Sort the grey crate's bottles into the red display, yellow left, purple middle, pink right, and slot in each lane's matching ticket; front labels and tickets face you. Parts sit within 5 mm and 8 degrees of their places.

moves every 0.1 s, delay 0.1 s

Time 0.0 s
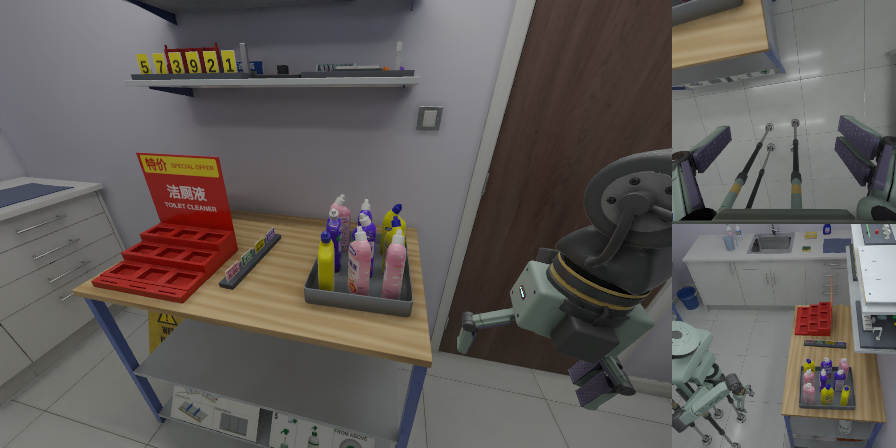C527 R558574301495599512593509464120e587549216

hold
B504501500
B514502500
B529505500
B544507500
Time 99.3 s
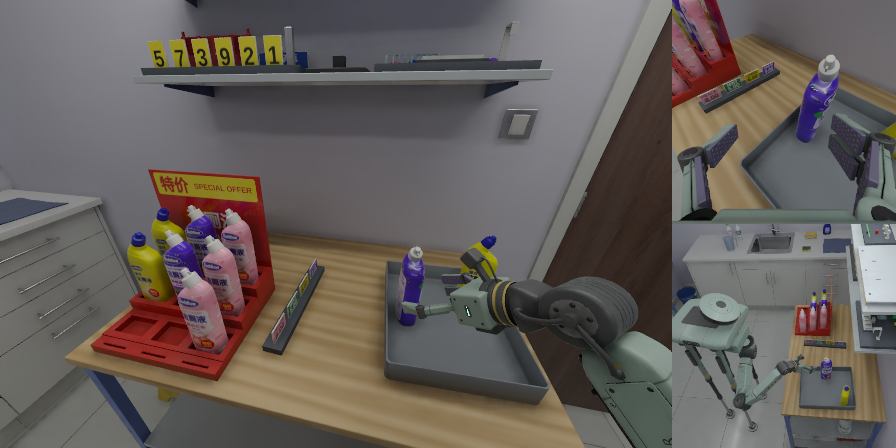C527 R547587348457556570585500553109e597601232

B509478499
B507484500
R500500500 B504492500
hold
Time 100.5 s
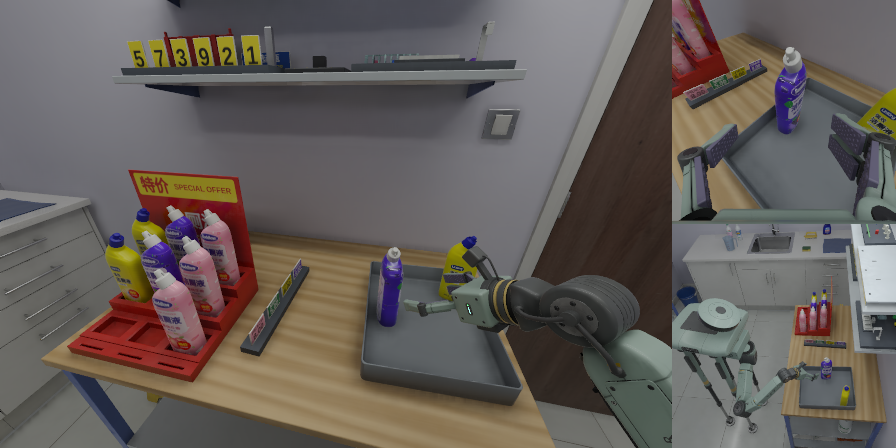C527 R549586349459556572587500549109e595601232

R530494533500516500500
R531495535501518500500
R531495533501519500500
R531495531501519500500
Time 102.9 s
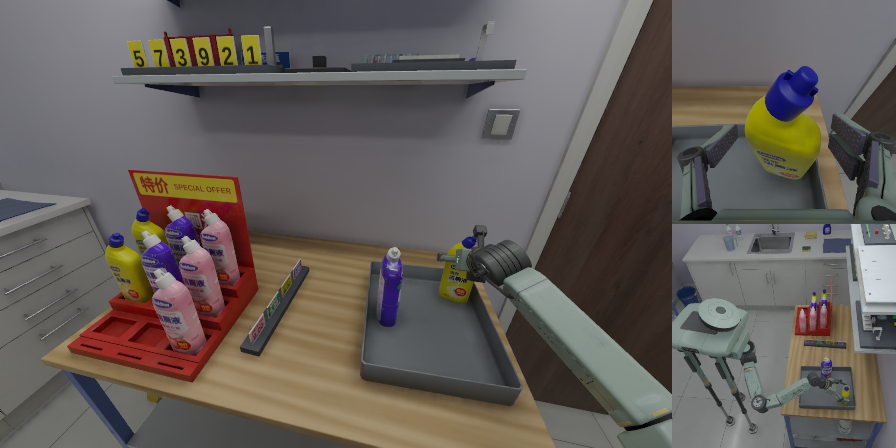C527 R589601398518555581598500478109e595590262

hold
hold
R500499500501500500460
R500499500501500500460
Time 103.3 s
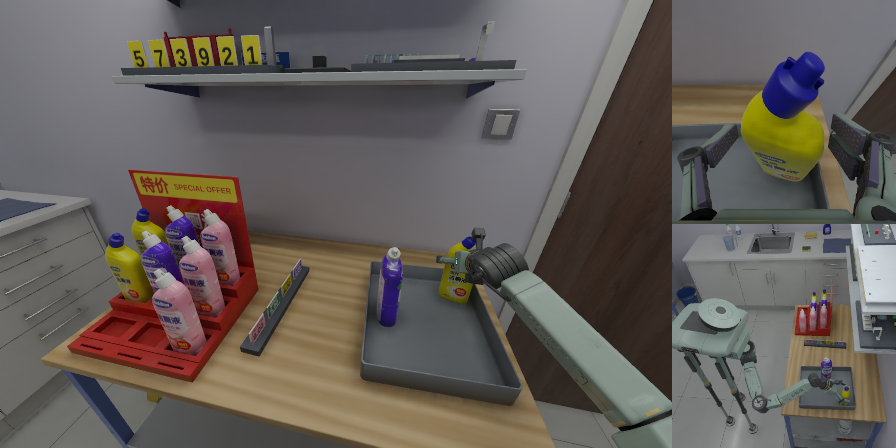C527 R589603399518555581598500478109e595591263

R500500500500500500460
R500500500500500500464
hold
hold
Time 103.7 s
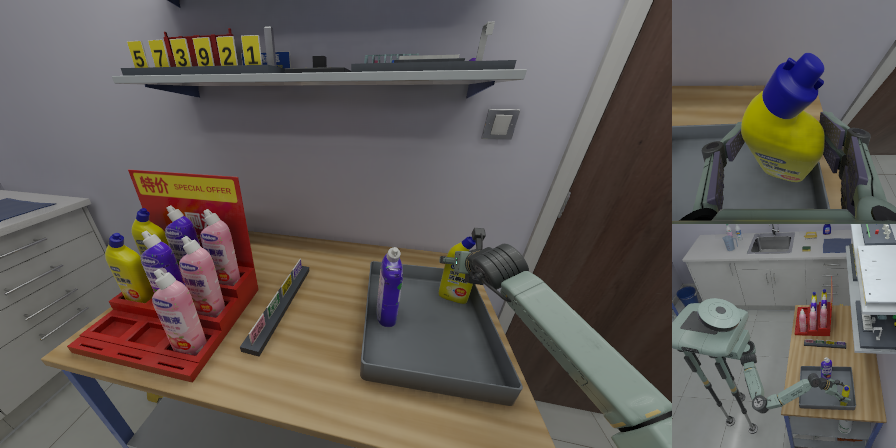C527 R589603399518554582598500478082e595592263

hold
hold
R500498500
R499489501
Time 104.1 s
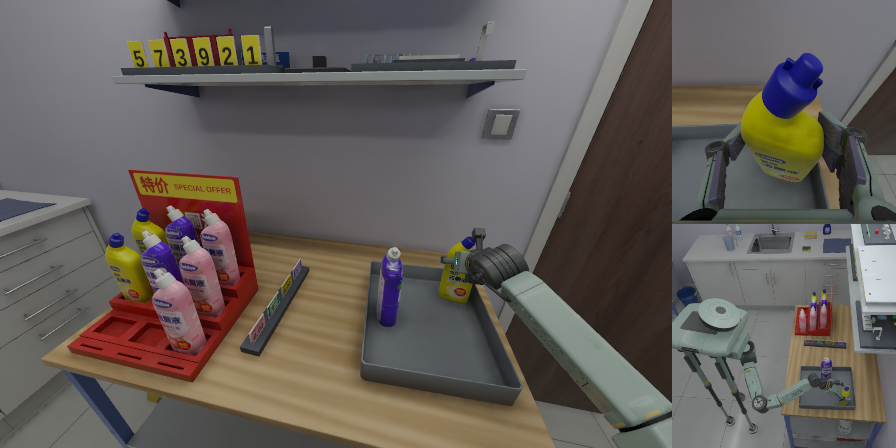C527 R589603399518554582598500478082e595592263

R496477502
R489464504
R481457506
R474460510
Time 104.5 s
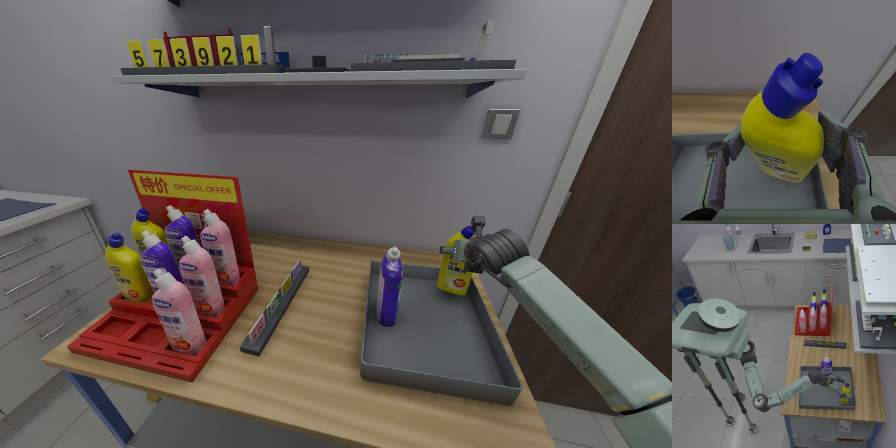C527 R586593400518555582598500478081e595587265

R470465512
R471473511
R476479508
R487489504500499499500
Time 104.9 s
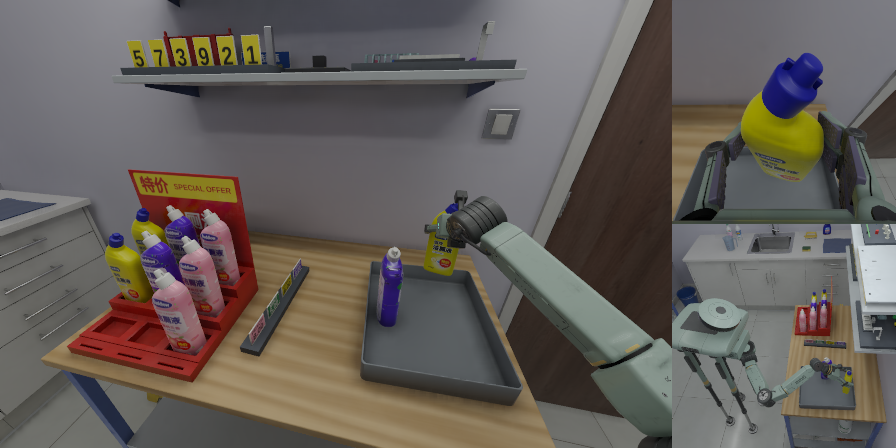C527 R576581404518555582598500478081e593578273

R495495501
hold
hold
hold
R486489504
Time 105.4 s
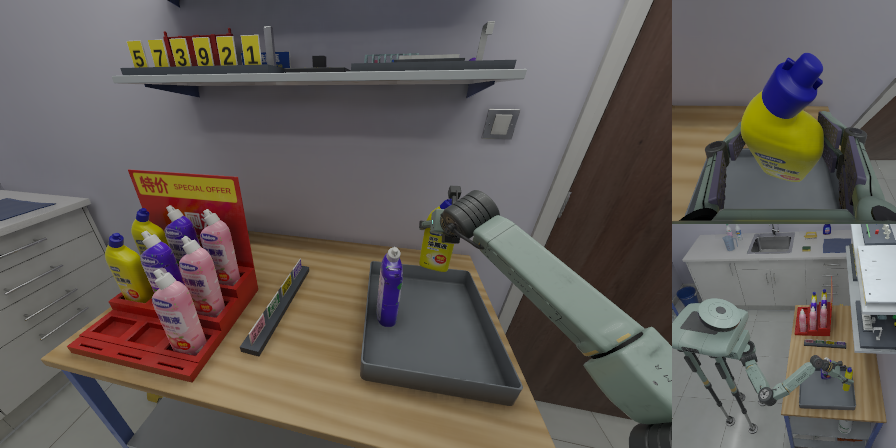C527 R572579405518555582598499479081e592576275

R471480508
R456471511500499500500
R452469511500498500500
R449467511
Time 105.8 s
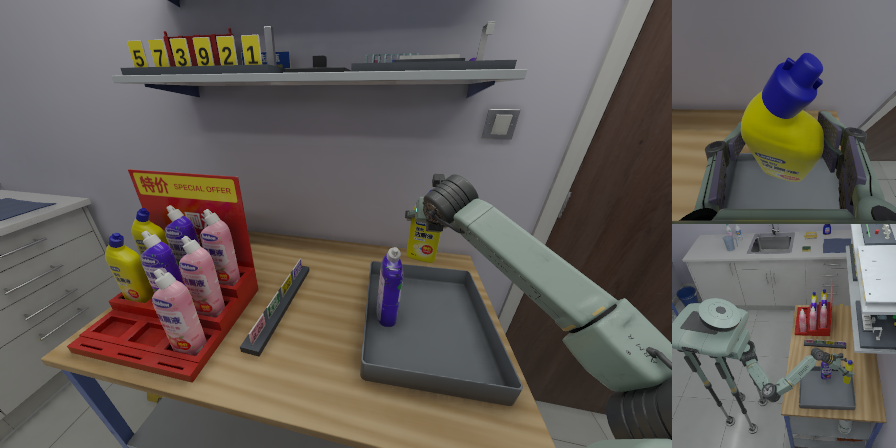C527 R560571408517555582598500480081e589571281

R449468510501498500500
R449468510501498500500
R448469509501497500500
R446469508501497500500
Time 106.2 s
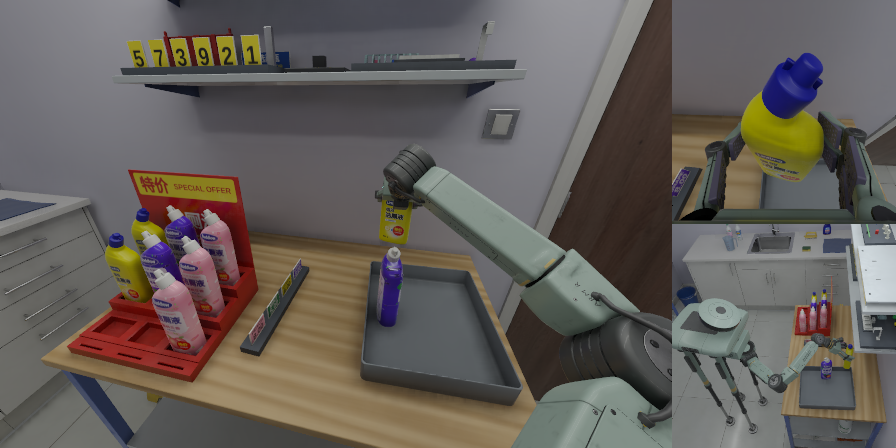C527 R539558413515555582598500483081e580561293

R448471506500498500500
R447472503500498500500
R445473500501497500500
R444476496501497500500
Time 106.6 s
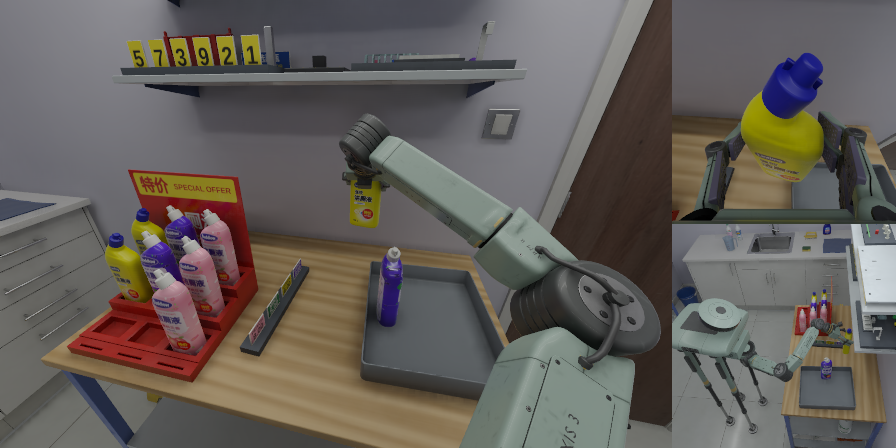C527 R521549415512555583599500485081e568552303

R444477494501497500500e467491524
R444480491500498500500e466494523
R443482488500498500500e465497523
R443483484501498500500e465497520
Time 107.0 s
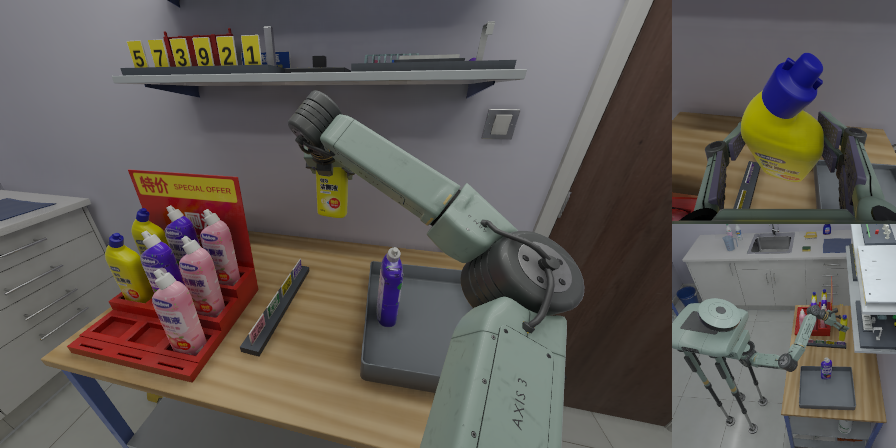C527 R495539412509555583599500489081e555547312

R445485482501497500500
R445487480500497500500
R445488478500498500500
R446490476500498500500
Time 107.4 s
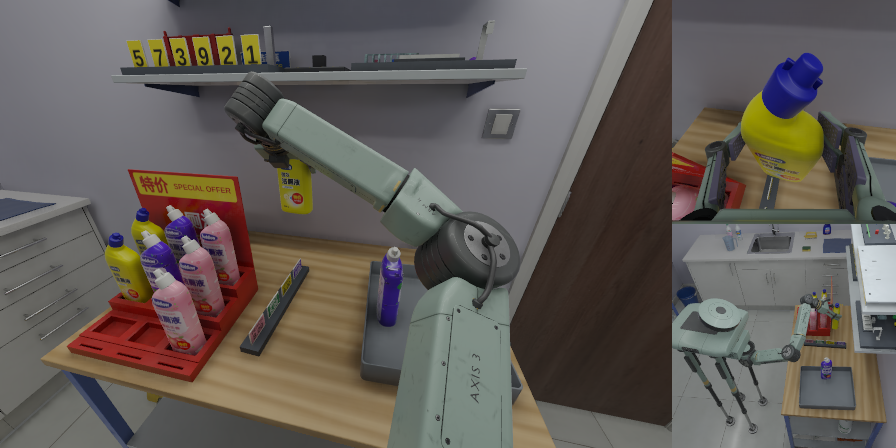C527 R472533405506555584600500493081e541543318

R445492474500497500500
R448493474e463496509
R446494472500497500500e458503512
R447496473
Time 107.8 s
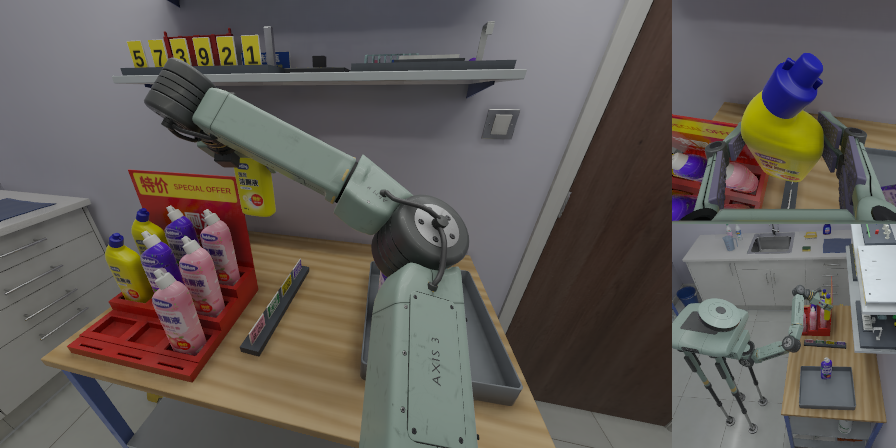C527 R450531394504555584600500495081e527539321

R446498473500498500500
R447498474500498500500
R446499474500497501500
R447502474
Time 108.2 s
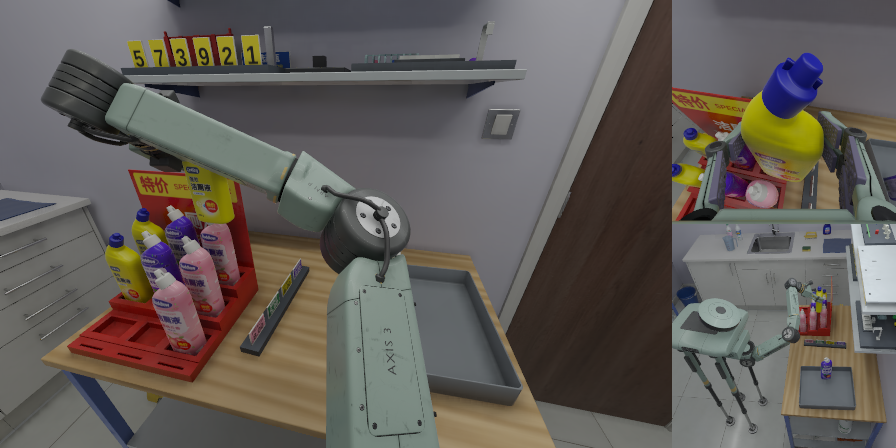C527 R428530384502555584600499498081e509537322

R446505474501498500500
R447507475501498500500
R447510477500498500500
R448514478500498500500
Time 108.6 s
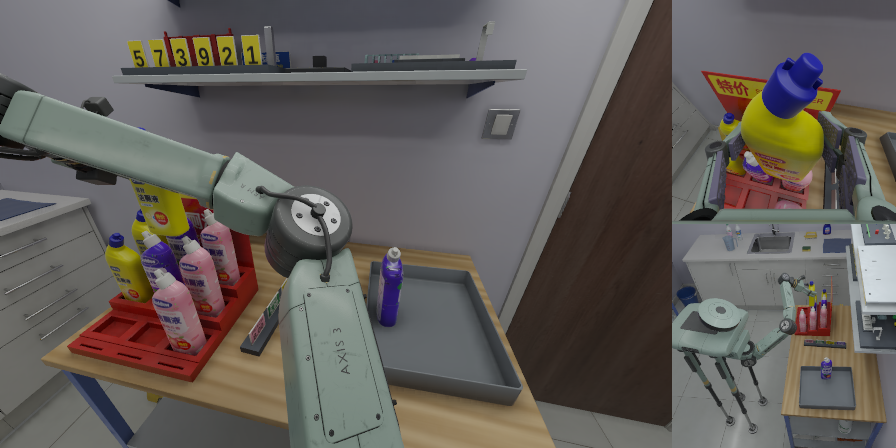C527 R406533373499555584600500501081e491536320

R448518479500498500500e455511491
R449524480
R450528482500498501500
R454532486
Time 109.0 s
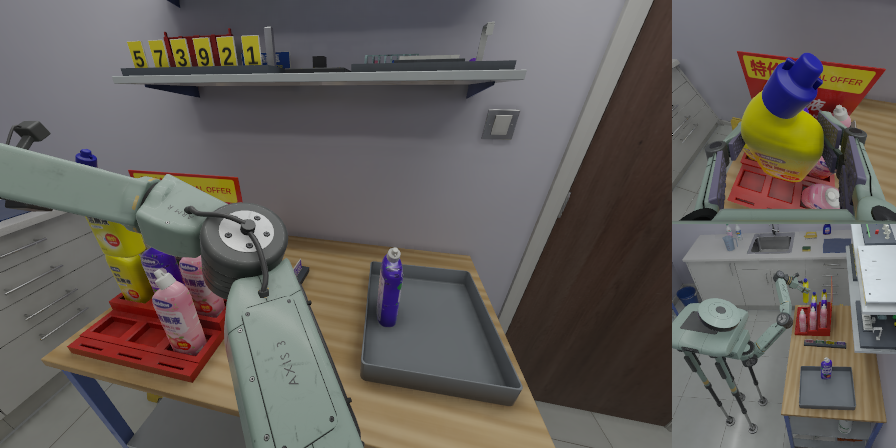C527 R384542365498555584600500502081e472540315

R459536489500498500500
R462544493
R468548497
R476552503
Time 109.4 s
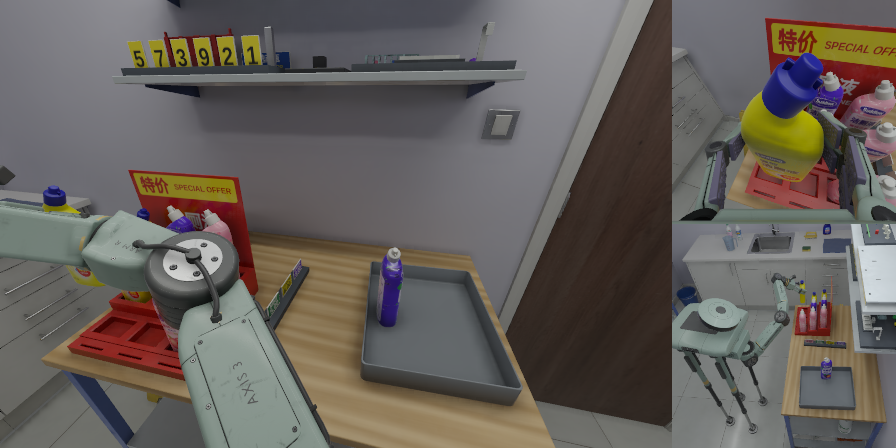C527 R368559361497555584600500504081e458547311

R483554507
R488555510
R490554510500499500500
R493547508
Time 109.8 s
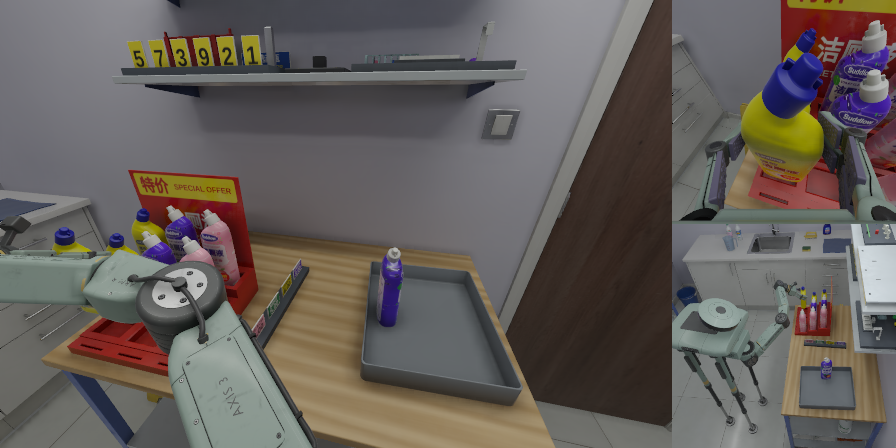C527 R360582364496555584600500504081e452559311

R496535505
R499518502
R500505500
hold
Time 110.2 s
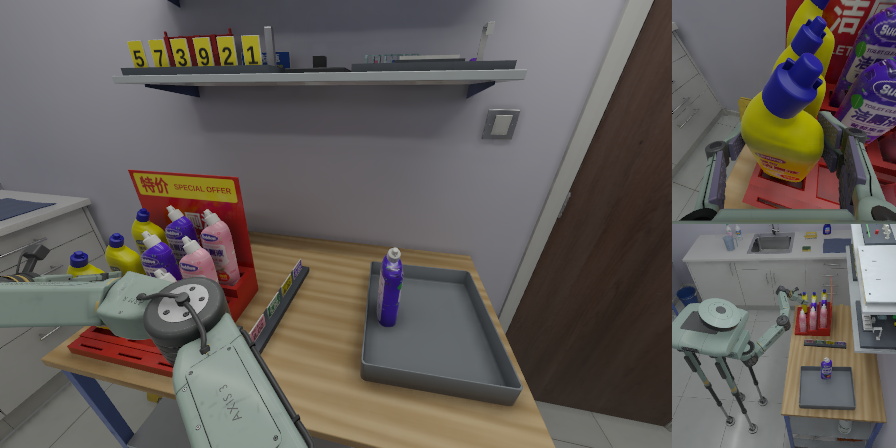C527 R358595366496554584600500505081e451567313

hold
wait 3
R500497500
hold
hold
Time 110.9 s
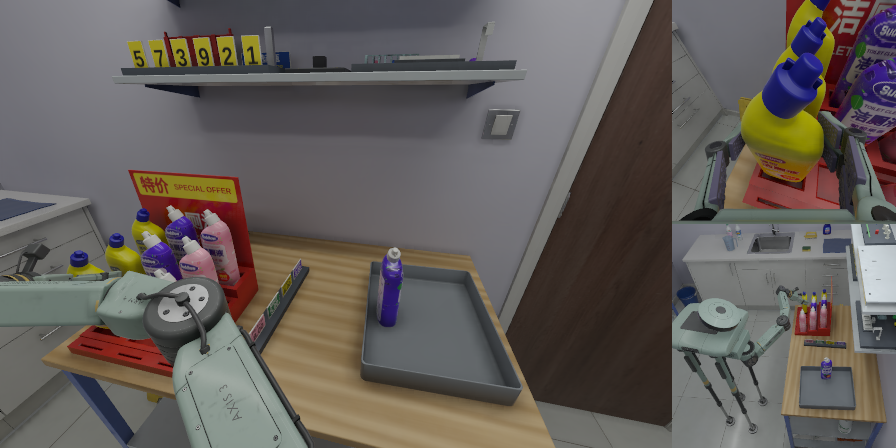C527 R358594366496555584600500505081e451566313

hold
R501504499500501500500
R501510498
R501513498501501500500
R500513499
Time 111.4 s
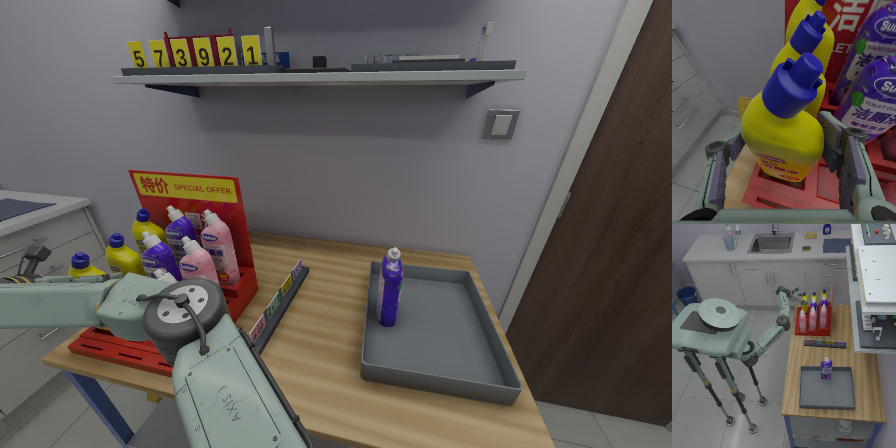C527 R359596366497555584600500504081e451567313

R500513500
R500512499
R500507499
hold
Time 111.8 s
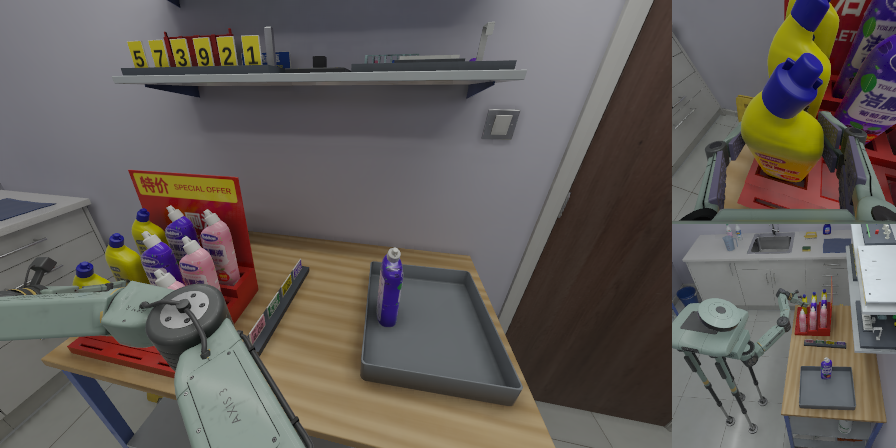C527 R358602366497554584600500504081e451570313

R500500500499500500500
hold
R500501500500500500513
hold
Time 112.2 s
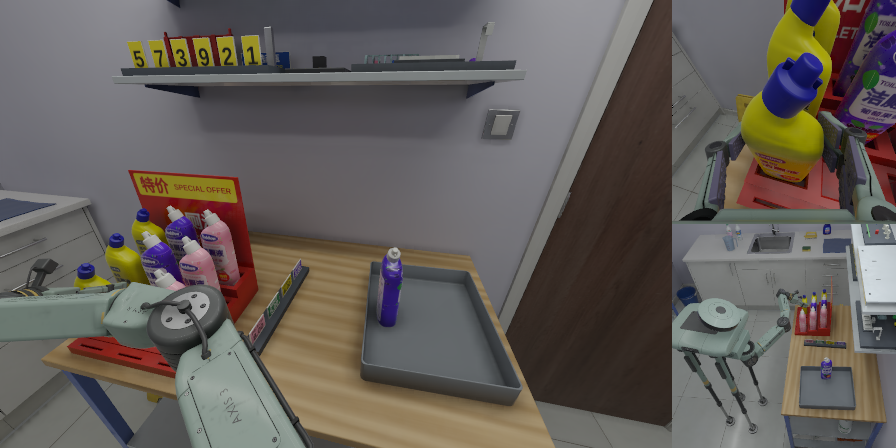C527 R358602366497554584600500504081e451571313

hold
hold
R501498499
R501489494
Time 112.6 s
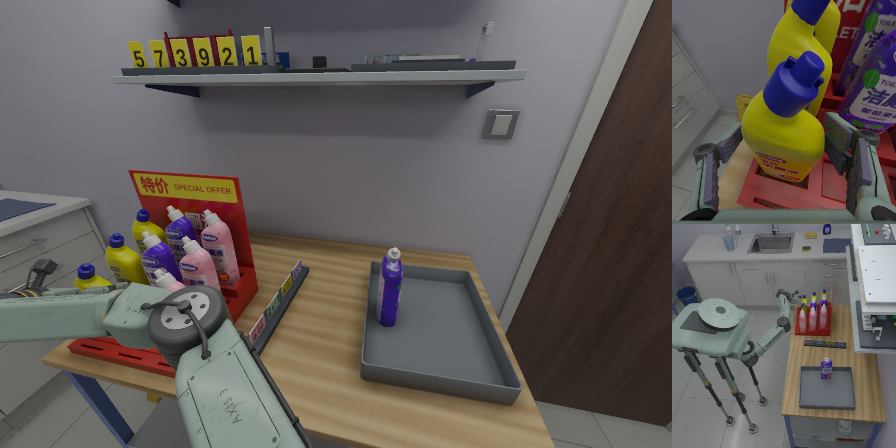C527 R358603366497554584600500504095e451571313

R502479489500499500500
R503471487500497500500
R508468488499495500500e516478507
R516465490499490500500
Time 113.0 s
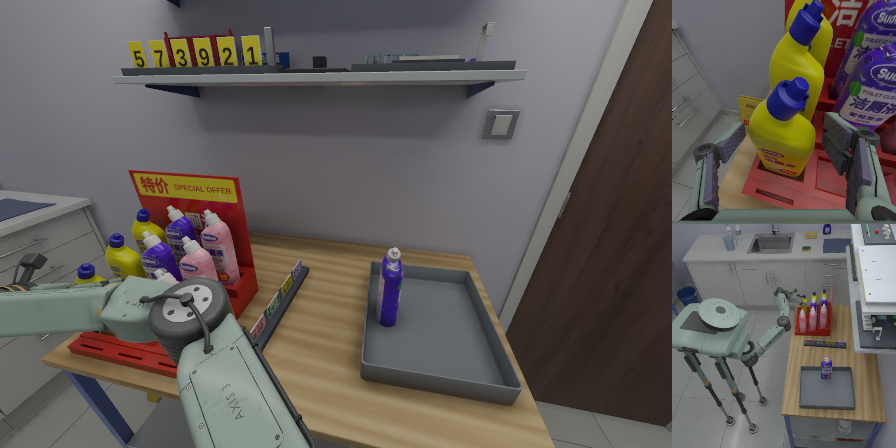C527 R359595363495554584600500506095e453567314

R525463493499485500500
R536465495499483500500
R545469496499484499500
R551472496500485499500
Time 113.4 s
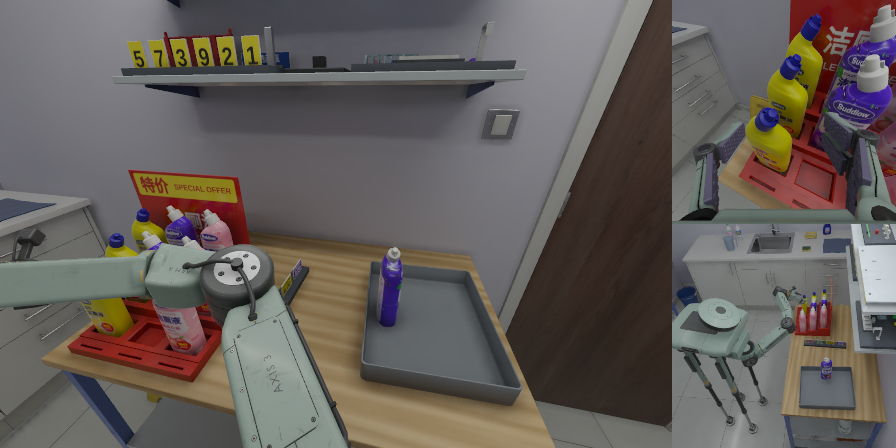C527 R366583359482555582598500521095e470557322

R553474496499487500503
R553477497499488500500
R554481499499489500500
R556485503500490499500
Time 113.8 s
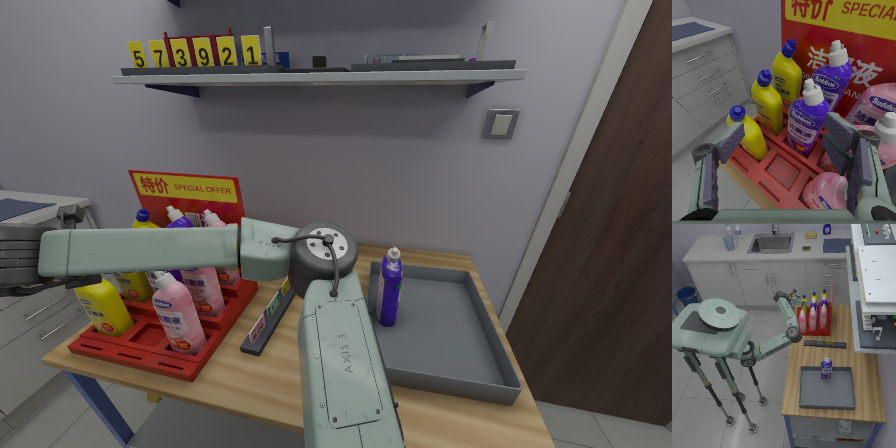C527 R390570357464555576591500542098e499552329

R556489507499491499500
R557494511499491499500
R556499515499492500500
R555503518500493500500
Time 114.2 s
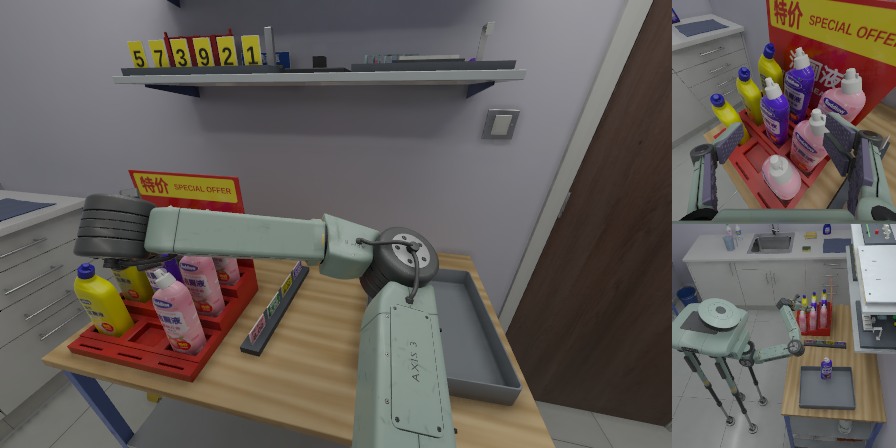C527 R413565359455555570584500555098e527556328

R555506520500494500503
R555508519499494500500
R556508518499493500500
R555507514499492500500e545535475
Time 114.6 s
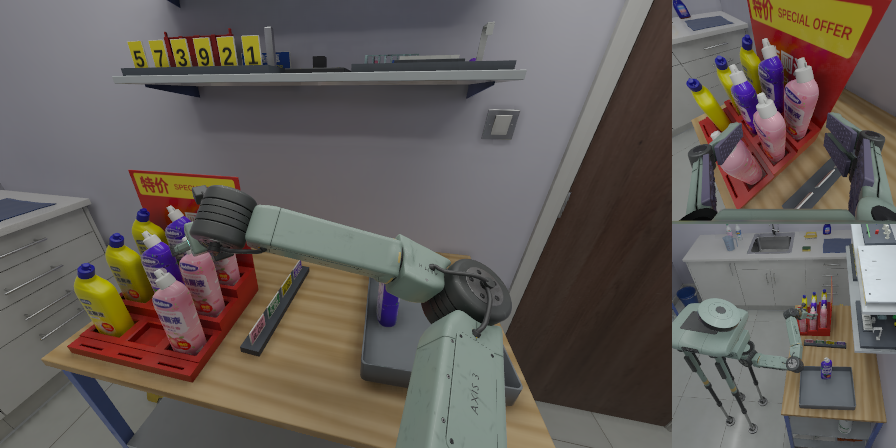C527 R436567367448556565578500562101e551567321

R557507512499491499500
R558506510499490499500
R557506508500490499500
R557506506500490499500
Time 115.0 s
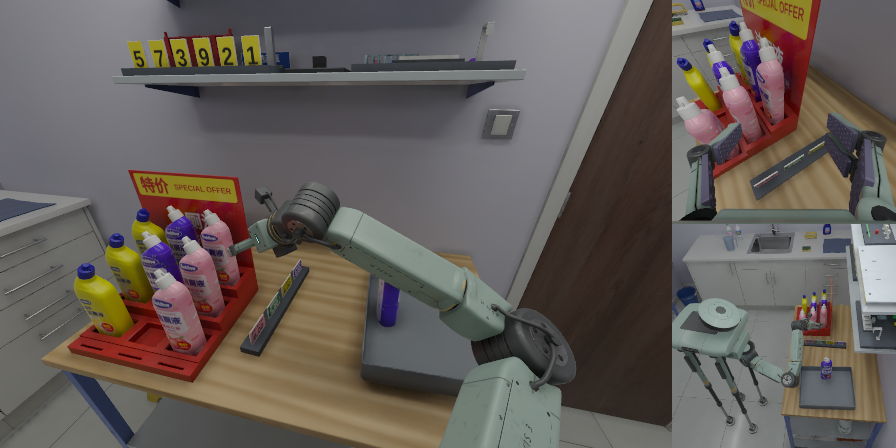C527 R459570372441557557570500572101e569580310

R557506505499489499503
R557505504499488499500
R557504503499488499500e511523481
R559504503499487499500
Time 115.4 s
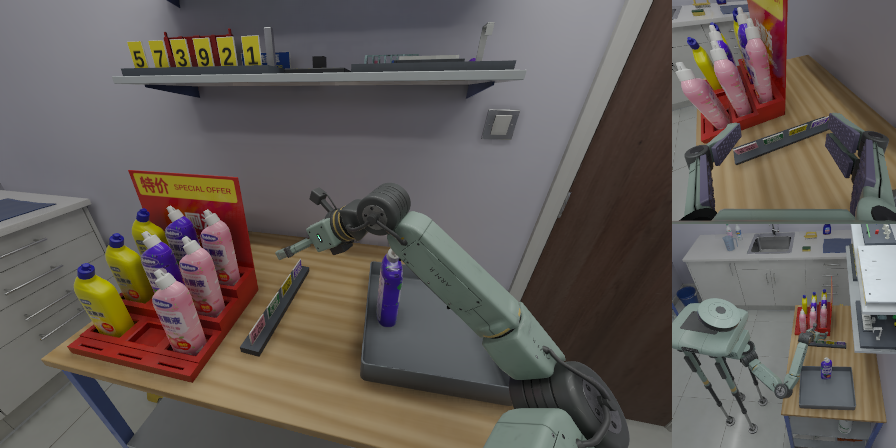C527 R482572374433557547558500582104e579591298

R557504503499487499500
R557504504499486499500
R557504503499485498500
R558503503500484498500
